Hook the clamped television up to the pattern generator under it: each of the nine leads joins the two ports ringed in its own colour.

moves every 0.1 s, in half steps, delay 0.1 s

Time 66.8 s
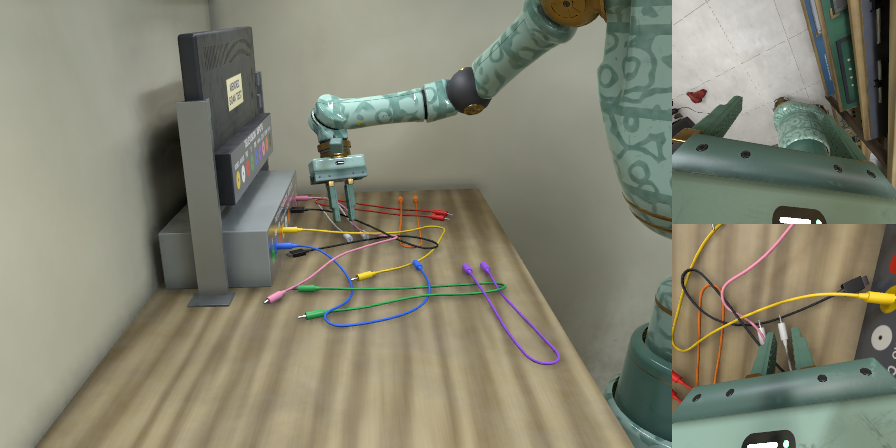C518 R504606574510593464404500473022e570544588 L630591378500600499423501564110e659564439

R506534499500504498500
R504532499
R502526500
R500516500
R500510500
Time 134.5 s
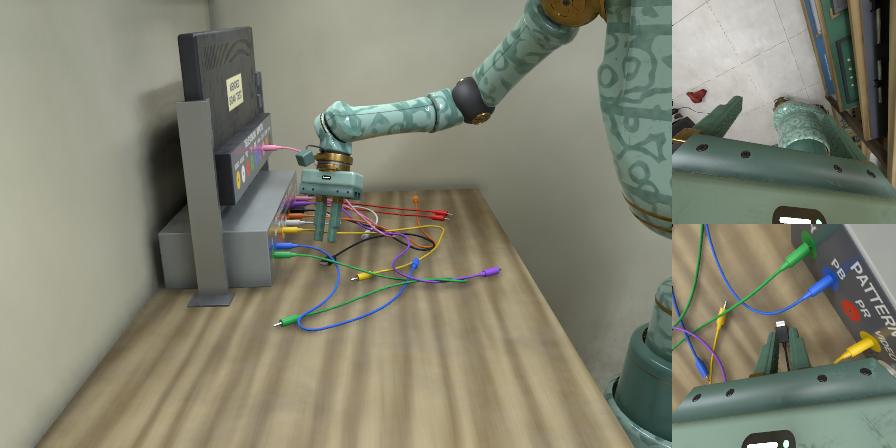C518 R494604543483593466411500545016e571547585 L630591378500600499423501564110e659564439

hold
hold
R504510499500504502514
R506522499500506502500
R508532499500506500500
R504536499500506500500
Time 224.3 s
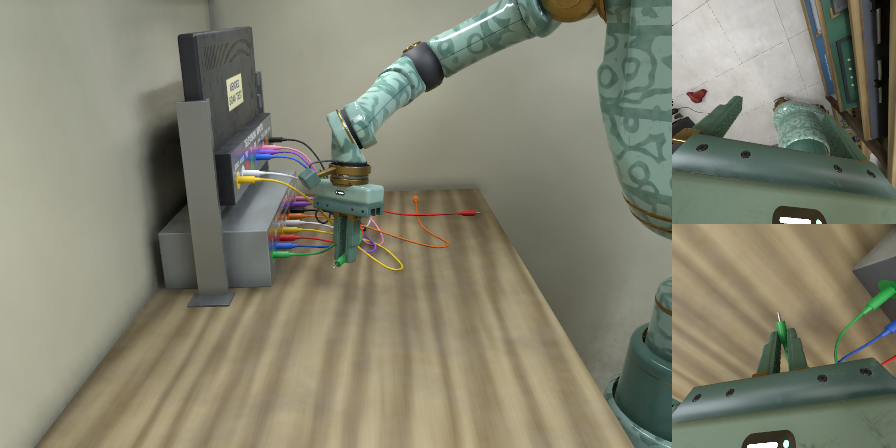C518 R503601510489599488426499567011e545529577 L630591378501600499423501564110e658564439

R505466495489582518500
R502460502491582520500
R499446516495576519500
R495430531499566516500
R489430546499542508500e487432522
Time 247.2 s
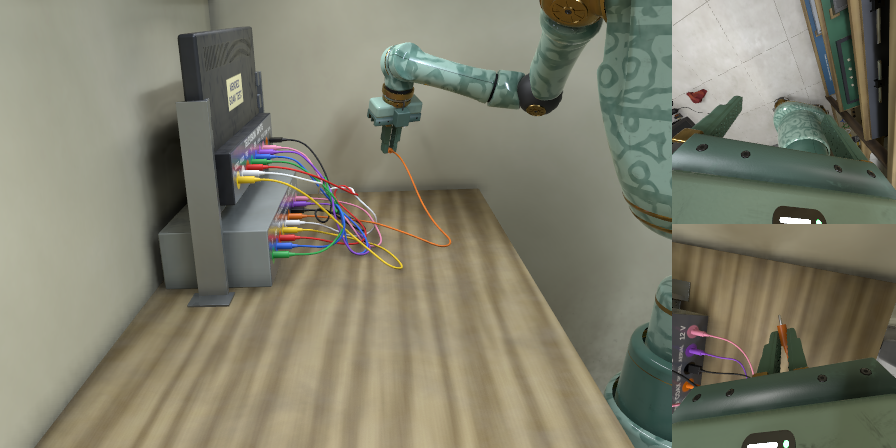C518 R529578626485593535592500540011e607546595 L630591378500600499423501564110e659564439

R411446452498430500500
R409454452500428500500
R405464455500428500500
R404474457498428500500
R398486462498428502500e419490489
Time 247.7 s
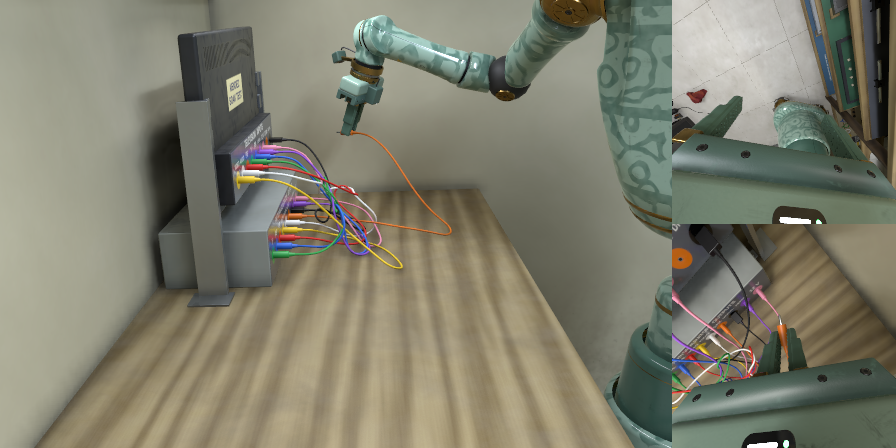C518 R505566614469593518549499587011e592539600 L630591378500600499423501564110e659564439

R395498467500434502500
R401512476500454502500
R410520484500474502500
R430522495500490502500
R451520500
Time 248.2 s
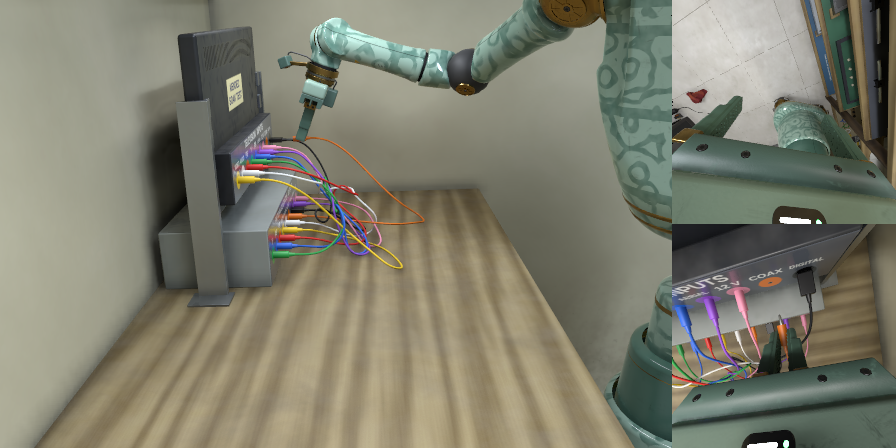C518 R480568607464593503508500600011e571534596 L630591378500600499423501564110e658564439

R476514502
R492508501500500500500
hold
R500500502
hold
hold
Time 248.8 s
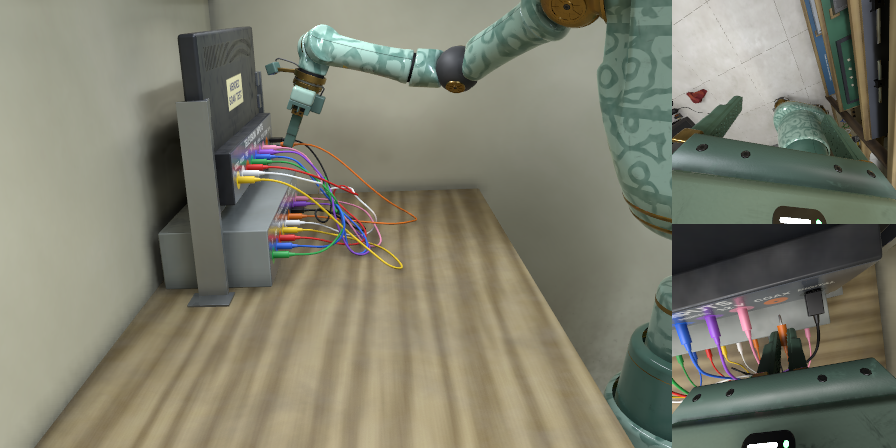C518 R475570607463593502507500600011e565532593 L630591378500600499423501564110e658564439

hold
R500498500
R496496501
R490494500
R488496500
R490498502
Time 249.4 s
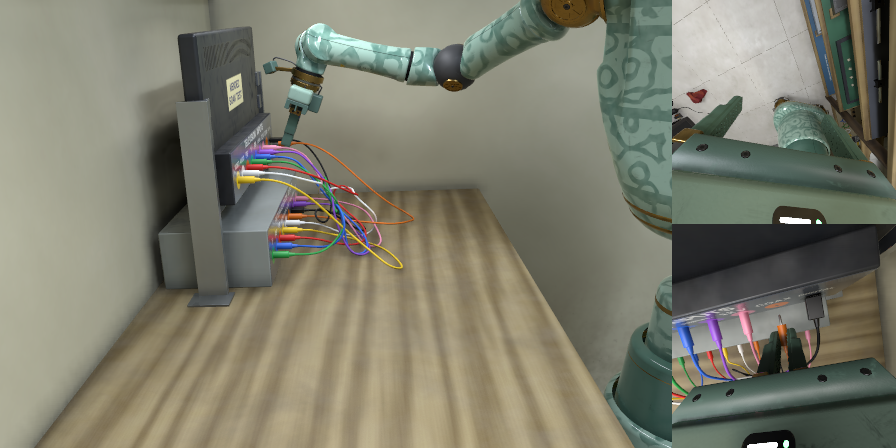C518 R473569607463593502507500600011e564531593 L630591378500600499423501564110e658564439

R490498502
R490498502
R490498502
R488498502
R488498500
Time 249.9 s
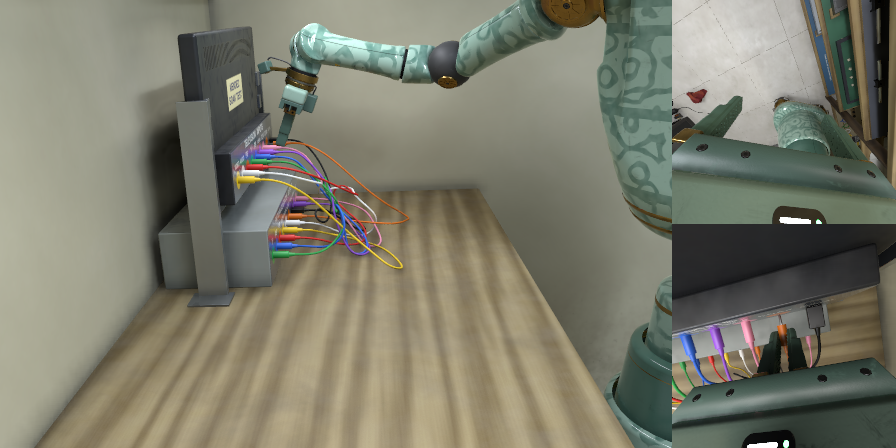C518 R470569607464593502507500600011e560529592 L630591378500600499423501564110e658564439

R488500502
R486500502500500502500
R486500502
R486500502
R484500503
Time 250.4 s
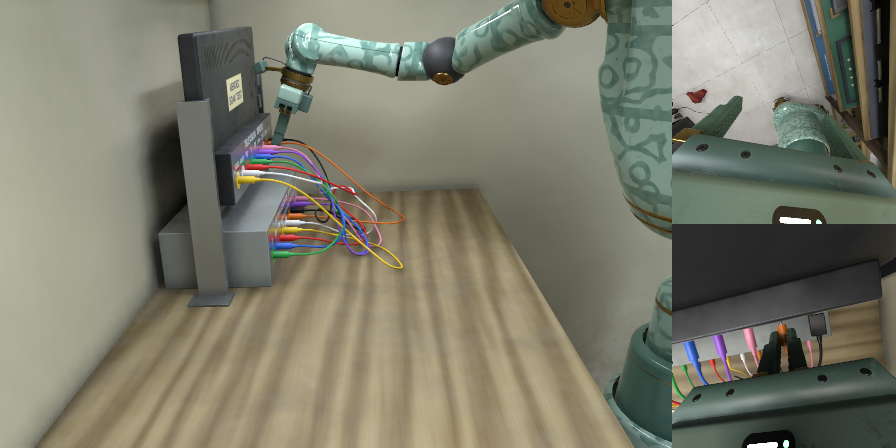C518 R468569607464593502506500600011e558527591 L630591378500600499424501564110e659564439

R482500503
R480500503
R478500504
hold
R481500505
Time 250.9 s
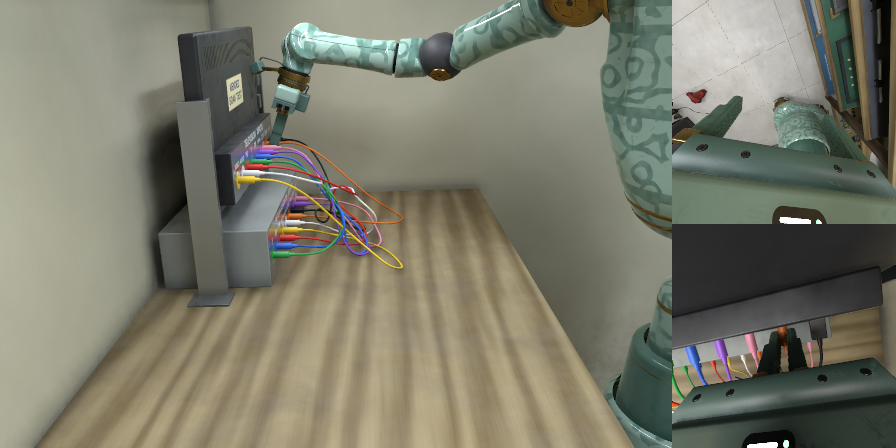C518 R467569607465594502506500600011e555526590 L631591378500600499424500564110e659564439

R487500504
R490500504
hold
hold
R492500501
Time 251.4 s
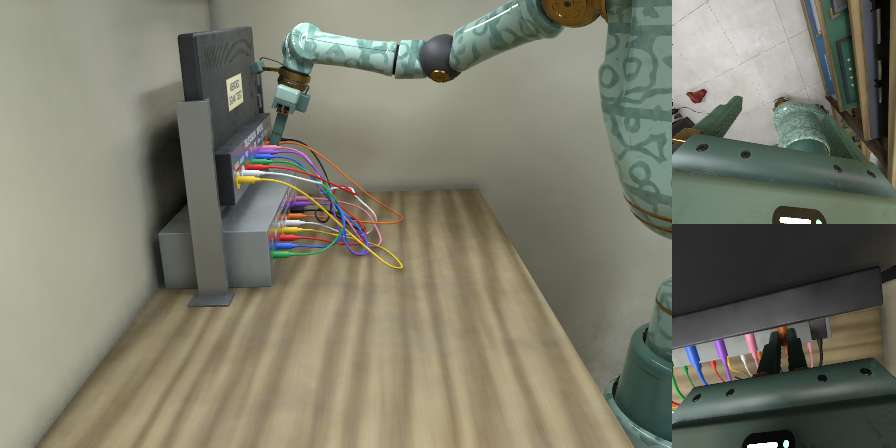C518 R467569607464593502506500600011e556527590 L630591378500600499423501564110e658564439

R494500503503500504512
R496500503
hold
hold
R504494499
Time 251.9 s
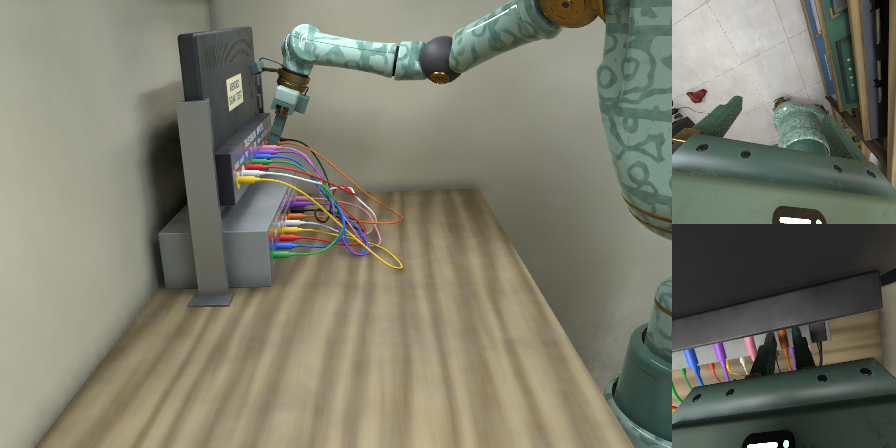C518 R466570608463593503506499600023e557527591 L630591378501600499423501564110e658564439

R514482498
R526468496
R546454496
R564446495
R578448495
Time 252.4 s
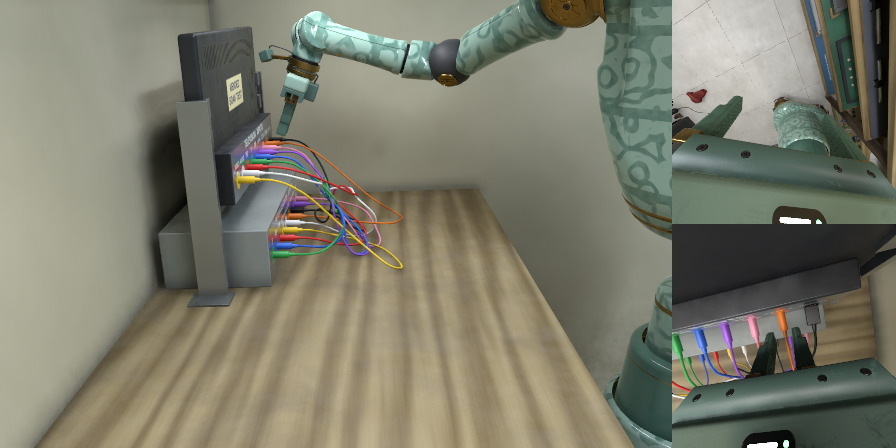C518 R475560607463593503506499600023e564530594 L630591378500600499423501564110e658564439

R586452494498500498500
R590460495
R590468495
R576478495
R556486495500500498500
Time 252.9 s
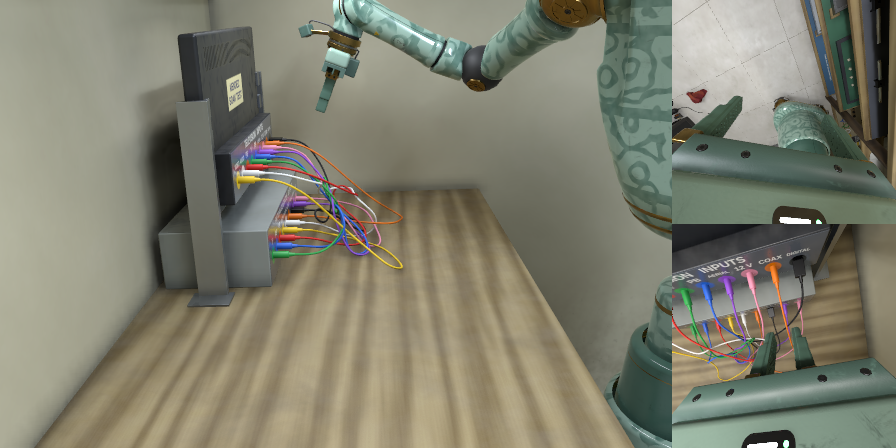C518 R497550606462593503507500600023e582533601 L630591378500600499423501564110e658564439

R530494497
hold
hold
hold
hold
